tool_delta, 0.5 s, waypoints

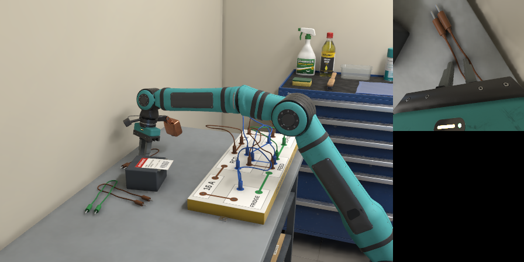R -212 686 1543, -15 98 -14, -67 0 74, 23. Base. Camera 703, 0 35 94, 100 1 0

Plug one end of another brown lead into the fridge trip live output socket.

R503501490500500500501 B500500500
